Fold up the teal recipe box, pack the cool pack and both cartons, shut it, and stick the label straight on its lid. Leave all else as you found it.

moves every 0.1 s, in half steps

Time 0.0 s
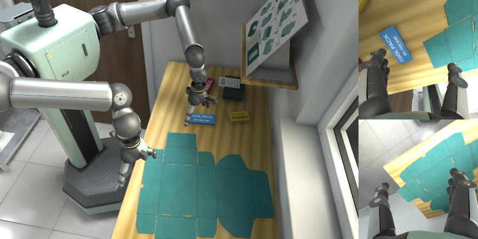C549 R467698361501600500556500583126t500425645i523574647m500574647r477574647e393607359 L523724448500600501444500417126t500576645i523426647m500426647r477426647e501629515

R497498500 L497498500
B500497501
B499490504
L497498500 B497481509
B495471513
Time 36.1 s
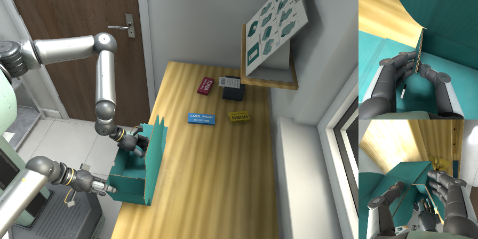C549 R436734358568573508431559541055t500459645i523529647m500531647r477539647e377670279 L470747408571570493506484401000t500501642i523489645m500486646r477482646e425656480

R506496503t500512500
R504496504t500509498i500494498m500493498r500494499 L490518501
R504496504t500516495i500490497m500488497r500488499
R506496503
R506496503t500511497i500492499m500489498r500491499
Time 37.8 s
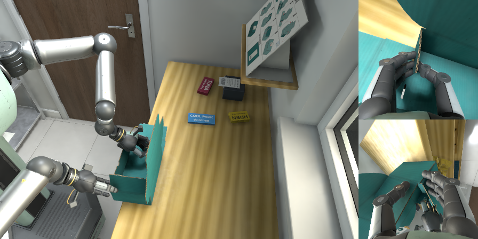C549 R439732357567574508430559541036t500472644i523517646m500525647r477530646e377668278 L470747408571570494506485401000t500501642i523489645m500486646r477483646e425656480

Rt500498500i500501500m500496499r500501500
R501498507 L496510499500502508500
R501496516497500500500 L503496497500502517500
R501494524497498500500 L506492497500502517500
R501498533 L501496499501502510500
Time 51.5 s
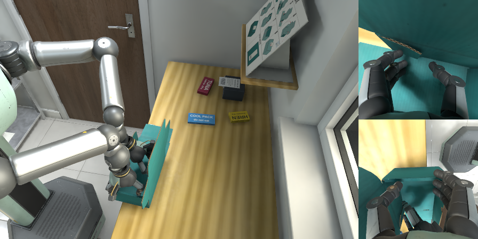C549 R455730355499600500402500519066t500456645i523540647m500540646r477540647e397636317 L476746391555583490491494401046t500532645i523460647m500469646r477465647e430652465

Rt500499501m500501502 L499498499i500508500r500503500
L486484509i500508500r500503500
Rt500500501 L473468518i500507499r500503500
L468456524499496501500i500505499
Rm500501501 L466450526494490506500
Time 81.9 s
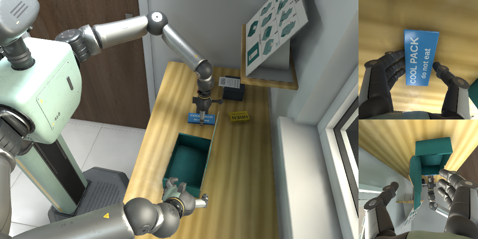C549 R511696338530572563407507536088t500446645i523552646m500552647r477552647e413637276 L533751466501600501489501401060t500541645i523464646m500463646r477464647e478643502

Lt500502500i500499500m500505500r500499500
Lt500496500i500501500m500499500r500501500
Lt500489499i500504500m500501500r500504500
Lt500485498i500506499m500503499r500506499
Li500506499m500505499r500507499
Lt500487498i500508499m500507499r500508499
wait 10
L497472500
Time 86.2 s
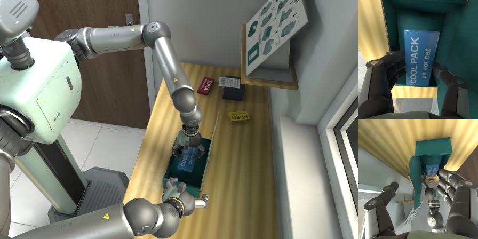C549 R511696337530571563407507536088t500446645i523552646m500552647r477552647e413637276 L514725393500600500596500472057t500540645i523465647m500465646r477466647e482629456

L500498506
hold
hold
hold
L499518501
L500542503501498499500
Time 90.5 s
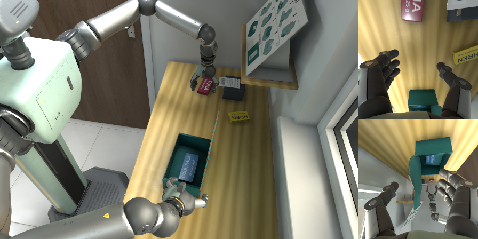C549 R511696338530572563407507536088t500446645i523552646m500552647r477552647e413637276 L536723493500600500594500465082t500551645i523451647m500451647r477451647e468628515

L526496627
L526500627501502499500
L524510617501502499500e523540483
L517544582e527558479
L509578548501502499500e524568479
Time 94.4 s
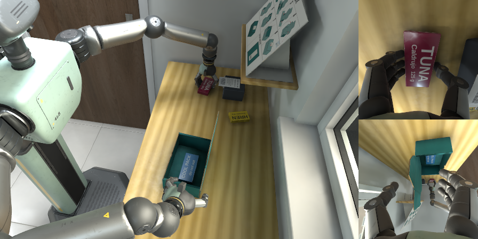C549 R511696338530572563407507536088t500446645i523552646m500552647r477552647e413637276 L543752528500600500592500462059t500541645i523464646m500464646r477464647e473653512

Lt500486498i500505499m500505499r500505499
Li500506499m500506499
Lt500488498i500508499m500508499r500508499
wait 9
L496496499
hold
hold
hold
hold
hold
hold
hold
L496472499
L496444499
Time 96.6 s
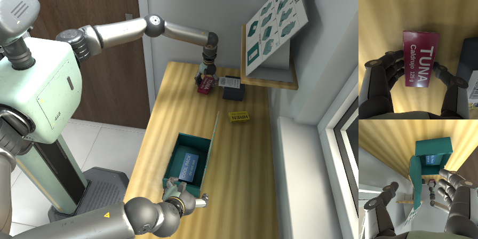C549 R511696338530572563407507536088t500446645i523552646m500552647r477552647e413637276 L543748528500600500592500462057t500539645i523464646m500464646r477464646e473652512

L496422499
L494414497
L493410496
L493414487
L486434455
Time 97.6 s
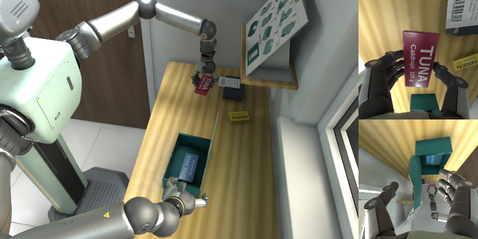C549 R511696338530572563407507536088t500446645i523552646m500552647r477552647e413637276 L536723496501600501593500464057t500539645i523464646m500464646r477464646e467634519

L469498373499496501500
L470500371e527492456
L471502373499498501500e528482446
L469500373500498500500e531484438
L469500373500496500500e532494433
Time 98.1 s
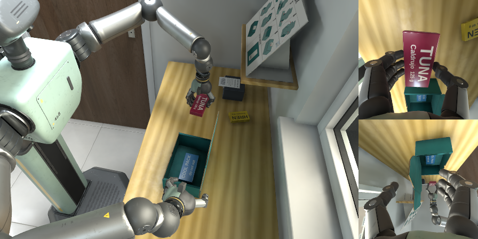C549 R511696338530572563407507536088t500446645i523552646m500552647r477552647e413637276 L529724464500600501594500466057t500539645i523464646m500464646r477464646e473630507

L471500376e532502431
L470502374497496500500e530490419
L470500374e525484412
L471498376500498500500e524494405
L470500377500496500500e522508404
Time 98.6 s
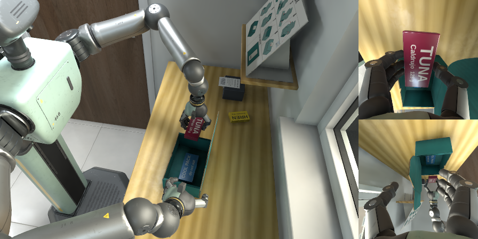C549 R511696338530572563407507536088t500446645i523552646m500552647r477552647e413637276 L521725426501600501595500470057t500539645i523464646m500464646r477464646e480628486

L470500374e517510401
L471500381499498501500e511512398
L476500400499498501500e504510411
L480500421499498499500
L484498448499498499500
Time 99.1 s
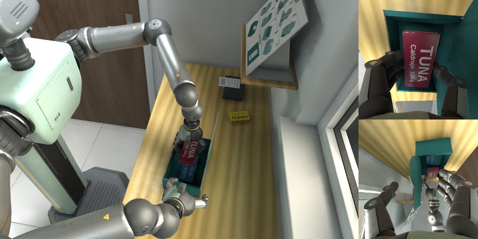C549 R511696337530571563407507536088t500446645i523552646m500552647r477552647e413637276 L515726398500600501596500472057t500539645i523464646m500464646r477464646e482630462

L490498470
L493498479
L494498480e496496473
L496498490e496492482
L497498497
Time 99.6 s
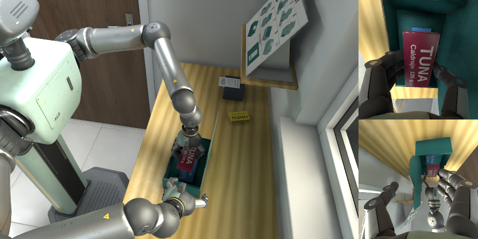C549 R511696337530571563407507536088t500446645i523552646m500552647r477552647e413637276 L513726393500600501596500472057t500539645i523464646m500464646r477464646e482629456

hold
hold
hold
hold
L499498504
L500498506
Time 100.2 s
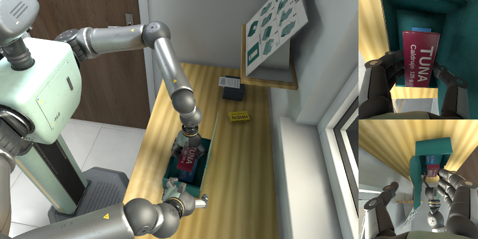C549 R511696337530571563407507536088t500446645i523552646m500552647r477552647e413637276 L513726393500600501596500472057t500539645i523464646m500464646r477464646e482629456

L500498506
hold
hold
L497522500
L497546500
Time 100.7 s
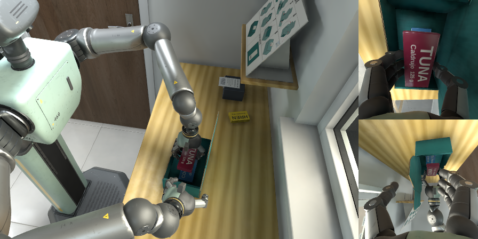C549 R511696338530571563407508536088t500446645i523552646m500552647r477552647e413637276 L513729393500600501596500472057t500539645i523464646m500464646r477464646e482630456

L497560500
L499562501
L499560501
L499552501
L497538503
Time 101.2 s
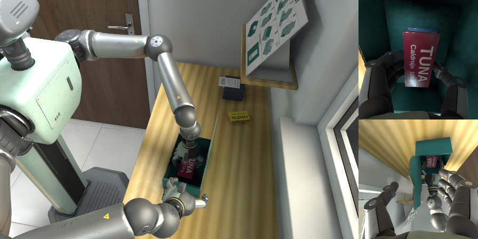C549 R511696338530572563407507536088t500446645i523552646m500552647r477552647e413637276 L514746393500600501596500472057t500539645i523464646m500464646r477464646e483640453

L497526503
L499512501
L497504503
hold
hold
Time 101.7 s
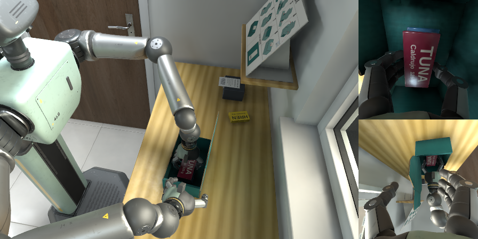C549 R511696338530571563407508536088t500446645i523552646m500552647r477552647e413637276 L514747393501600501596500472057t500539645i523464646m500464646r477464646e483643453

L497502503t500494499i500503500m500503500r500503500
L497500503t500500501i500500501m500500501r500500501
L497498503t500501500i500499500m500499500r500499500
L497492503
L497468503t500501500i500499500m500499500r500499500
L497440503i500499500m500499500r500499500
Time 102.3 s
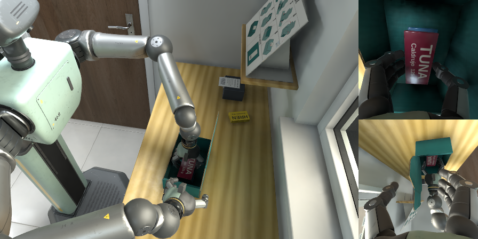C549 R511696337530572563407507536088t500446645i523552646m500552647r477552647e413637276 L514743393500600501596500472061t500541645i523462647m500462646r477462647e483641453

L497416503t500504500i500495500m500495500r500495500
L497408511500502500500t500508500i500492500m500492500r500492500
L506428548503512497500i500492500m500492500r500491500e493446535
L512458590506522494500m500494500r500494500
L517480622508530491500i500497500
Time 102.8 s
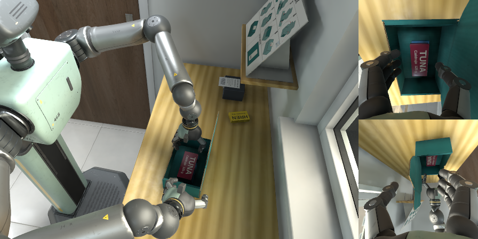C549 R511696337530571563407507536088t500446645i523552646m500552647r477552647e413637276 L515726406504600503592498461076t500548645i523454647m500454647r477453647e482627463

L520492633510536490500
L517496636510536490500
L517496636510536490500e479480598
L517496636510536490500e472480596
L519496631508536491500e469492596
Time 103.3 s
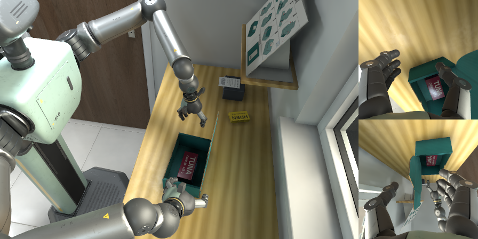C549 R511696338530571563407507536088t500446645i523552646m500552647r477552647e413637276 L521725442515598508573494432078t500548645i523453647m500453647r477453647e477621491

L524496631510538490500e466514602
L536498626510540487500e465524595
L564498606510542487500e475540574
L592496578513544487500e492546540
L615498541513544487500e516538493
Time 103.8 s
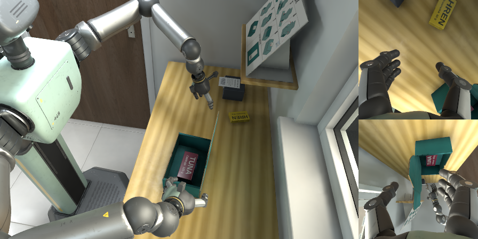C549 R511696338530572563407508536088t500446645i523552646m500552647r477552647e413637276 L539724470529595509541496409078t500548645i523453647m500453646r477453647e469629513

L626498504511542489500e532528456
L631500484510538487500
L624510480508534489500
L605538483506524492500
L576566491503514494500
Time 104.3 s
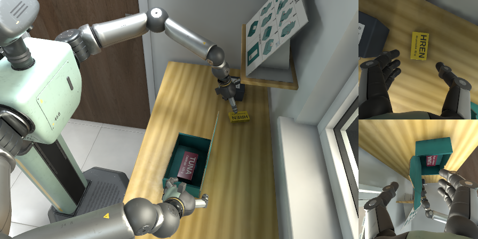C549 R511696338530572563407507536088t500446645i523552646m500552647r477552647e413637276 L571731468538592506513501401078t500549645i523453647m500453646r477453647e479636497

L549570496
L528556497
L511530497
hold
hold
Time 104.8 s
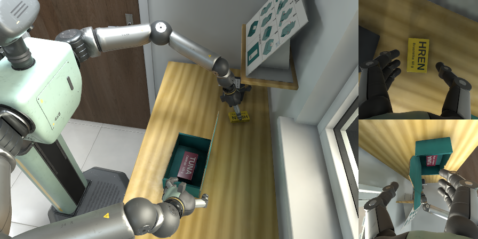C549 R511696338530572563407507536088t500446645i523552646m500552647r477552647e413637276 L577741468539592505512501401078t500549645i523453647m500453646r477453647e483646488

hold
hold
hold
L497500497
hold
L496498499
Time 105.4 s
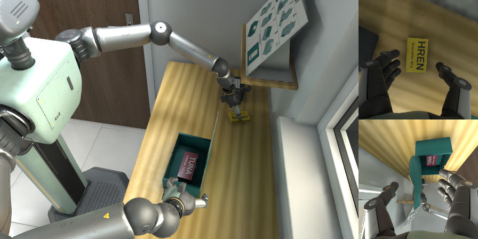C549 R511696338530572563407507536088t500446645i523552646m500552647r477552647e413637276 L577741467539592505512501401078t500549645i523453647m500453646r477453647e483646488

hold
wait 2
L504510507
L510522513
L511532508
L513534504
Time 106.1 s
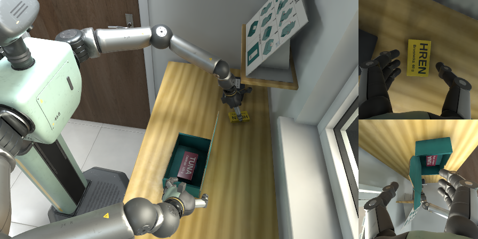C549 R511696338530572563407507536088t500446645i523552646m500552647r477552647e413637276 L579745469539592505512501401078t500549645i523453647m500453646r477453647e483650485

L510530501
L504520501
L501508501
hold
hold
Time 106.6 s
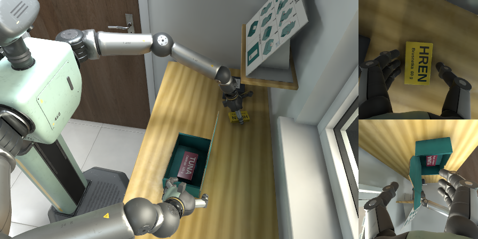C549 R511696338530572563407507536088t500446645i523552646m500552647r477552647e413637276 L581750469539592505512501401078t500549645i523453647m500453646r477453647e484655481

hold
hold
hold
L496498504
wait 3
Lt500496500i500503500m500504500r500503500
Lt500492500i500507500m500507500r500507500
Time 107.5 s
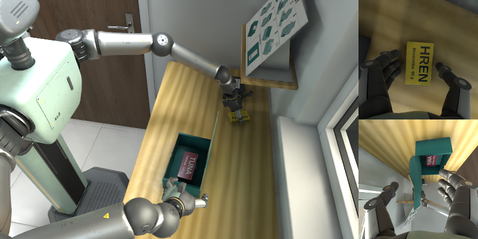C549 R511696338530572563407507536088t500446645i523552646m500552647r477552647e413637276 L581750469539592505512501401075t500547645i523454647m500454646r477454647e484655481

Lt500489500i500510500m500510500r500510500
Lt500489500i500511500m500511500r500511500
Lt500489500i500512500m500512500r500512500
Lt500498500i500501500m500501500r500501500
Lt500495499i500501500m500502500r500501500
Lt500490498i500501499m500504499r500503499
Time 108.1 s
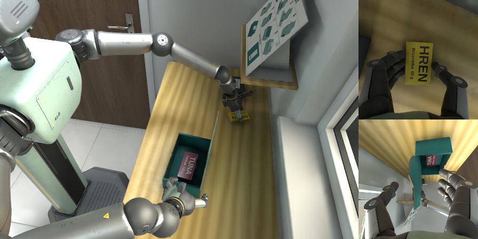C549 R511696338530572563407507536088t500446645i523552646m500552647r477552647e413637276 L581750469539592505512501401056t500538645i523466647m500464647r477464647e484655481

Lt500488498i500504499m500506499r500506499
Lt500487498i500505499m500509499r500508499
Li500505500r500509499
Lm500510499
hold
hold
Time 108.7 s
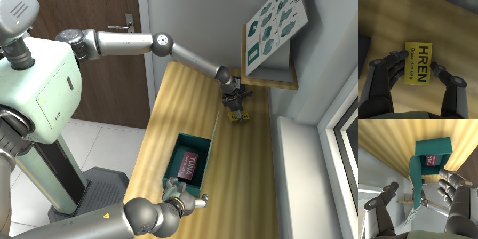C549 R511696338530572563407507536088t500446645i523552646m500552647r477552647e413637276 L581750469539592505512501401054t500535645i523472646m500464647r477464647e484655481

L486472500
L473446499
L466424497
L460418497
L458416497500502500500
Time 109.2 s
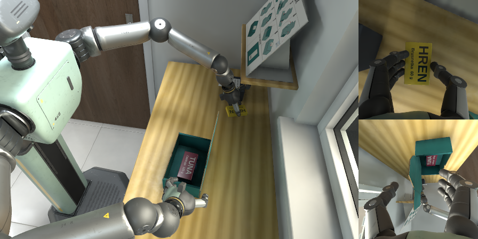C549 R511696338530572563407507536088t500446645i523552646m500552647r477552647e413637276 L575736469539592505512501401054t500535645i523472646m500464647r477464647e481642492

L448422499
L421444506500506500500
L393468512499508501500
L373486517499510501500
L366496510501512501500e444488582
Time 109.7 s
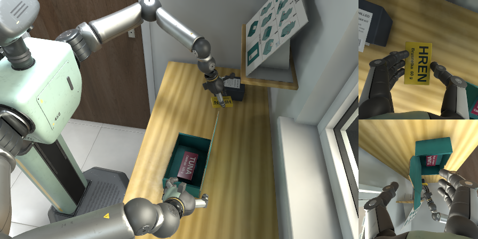C549 R511696338530571563407507536088t500446645i523552646m500552647r477552647e413637276 L552723470540592503506500400054t500535645i523472646m500464647r477464647e470632514

L366500488501514501500e453492561
L378500455500516503500e475496531
L406502415500516503500e510490484
L440502384500516503500
L464502369501514501500
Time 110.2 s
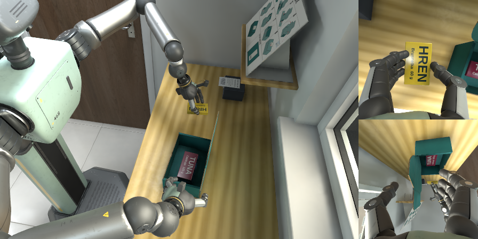C549 R511696338530572563407508536088t500446645i523552646m500552647r477552647e413637276 L524724454540592497492501400054t500535645i523472646m500464647r477464647e466629518

L474502364500512500500
L478500363499512501500e553490387
L477498364499514501500e544486385
L478498366500514500500
L478498369500512500500
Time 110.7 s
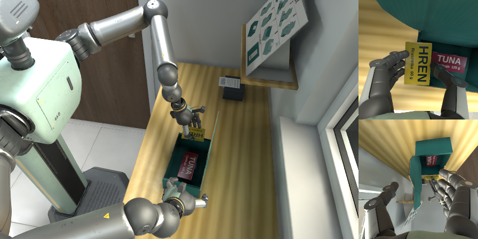C549 R511696338530572563407507536088t500446645i523552646m500552647r477552647e413637276 L519724421539592493481501402054t500535645i523472646m500464647r477464647e479626488

L481500383499510501500
L484498402497510500500
L489498435
L493498465499504499500
L496498487
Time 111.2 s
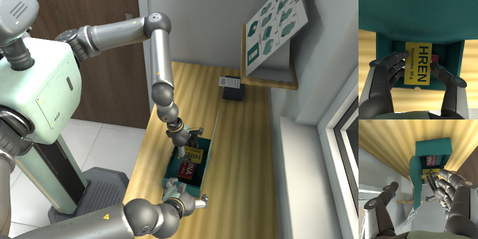C549 R511696337530571563407507536088t500446645i523552646m500552647r477552647e413637276 L515724395538592490473501404054t500535645i523472646m500464647r477464647e482627468

hold
hold
hold
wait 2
L500498503
hold
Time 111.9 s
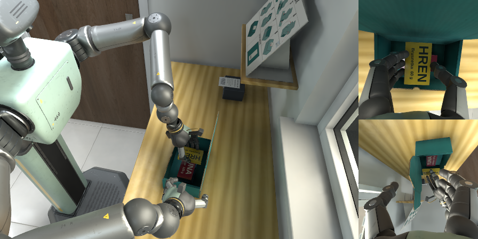C549 R511696338530571563407507536088t500446645i523552646m500552647r477552647e413637276 L515724393538592490472501404054t500535645i523472646m500464647r477464647e482627468

hold
hold
L499516501
L499536501
L499548501
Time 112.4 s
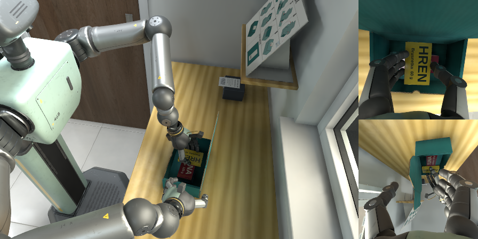C549 R511696338530571563407507536088t500446645i523552646m500552647r477552647e413637276 L515730393538592490473501404054t500535645i523472646m500464647r477464647e483630467

L499548501
L497542503
L499534504
L497526503
L499518501
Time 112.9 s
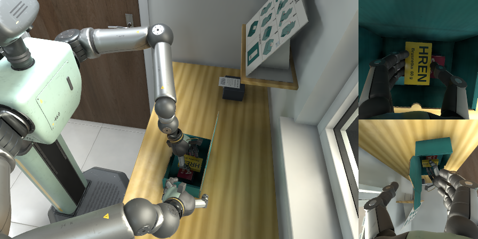C549 R511696338530572563407507536088t500446645i523552646m500552647r477552647e413637276 L515740393538592490472501404054t500535645i523472646m500464647r477464647e484637466

L499510501
hold
hold
R504494510511500497500t500502500i500498500m500498500r500499500 L497498503t500491499m500508499r500507499
R511488520524502493500t500505500i500494500m500495500r500495500 L497496503t500497500m500503500r500502500
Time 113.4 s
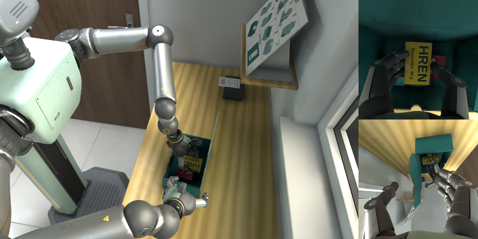C549 R512695338531569565407507536088t500447645i523551646m500552647r477552647e413638276 L515741393538592490472501404054t500535645i523472646m500464647r477464647e484638465

R516484530538504487500t500509500i500491500m500491500r500492500 L500494503t500501500m500499500r500499500
R518478535548504483500t500511500i500489500m500489500r500489500 L499488501i500499500
R521476538554504483500i500489500m500489500r500489500 L499466501t500501500i500498500m500499500r500499500e496476499
R523476542555504481500t500506500i500488500m500488500r500488500 L499442504499498501500m500499500r500499500
R521476541555504481500t500505500i500488500m500488500r500488500 L501428518494490508500t500504500i500492500m500496500r500496500
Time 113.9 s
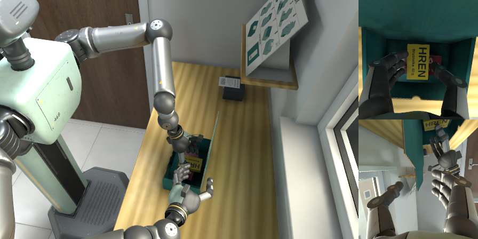C549 R518689349541526587409502542060t500458645i523535646m500536647r477536647e409654274 L515732394537592489474499404057t500537645i523471646m500462647r477462647e483633466

R518478538551502483500t500507500i500488500m500488500r500488500 L506428534489478514500t500507500i500487501m500493500r500493500
R514484531538502487500t500509500i500490500m500489500r500489500 L510446552482466521500t500507500
R510490521525502491500t500511500i500495500m500495500r500495500 L513468561476458530500i500492500m500497500r500497500
R504492513514502494500t500512500i500496500m500496500r500495500 L514478565473454533500m500500499
Rt500503500 L514480562475454531500m500501500r500501500
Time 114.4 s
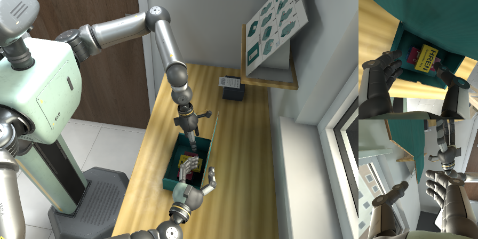C549 R522685354543500590410499543037t500470645i523524646m500524647r477524647e410668276 L519721408520596481512478403069t500544645i523458647m500457647r477457647e481631487

Rt500510497i500493498m500492498r500492498 L513480561476454533500
Rt500502500i500499500m500499500r500499500 L511480559476454533500
Rt500503500m500499500r500499500 L511482559475452531500
Rt500509498i500497499m500497499r500497499 L511482559475452531500
Rt500502500i500502500m500502500r500502500 L511482559473454533500
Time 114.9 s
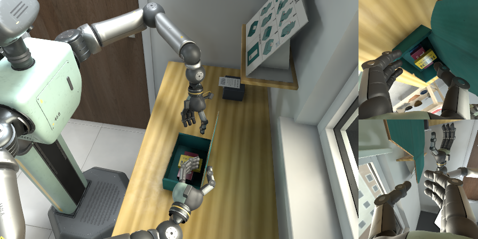C549 R521685354543500590410499543028t500475644i523521646m500521646r477521646e410668276 L522716422505594465555469423069t500544645i523457646m500457647r477457647e475637507

Rm500502501 L511482559473454533500
Rt500497501i500503501m500503501 L510482561475454531500e468520558
L510480561475454531500
L510478561475456531500
R497500500 L517474559475456531500
